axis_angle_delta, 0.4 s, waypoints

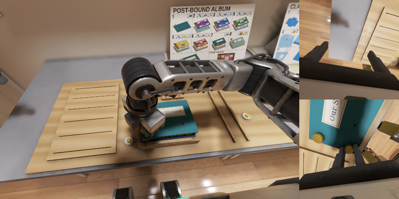R 290 -14 95, 0 0 -100, -82 -57 0, 24. L 434 435 215, 0 0 -100, -1 -100 0, 110. Base. Head -7 52. Camera 114 -9 464, 61 -8 -79, -12 -99 0

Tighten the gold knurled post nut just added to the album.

right position: 0.1 0.0 0.0; rotation: 0.00 -0.01 1.00 0.5; gripper: 3.4
left position: 0.0 0.0 0.0
base: 0.0 0.0 0.0
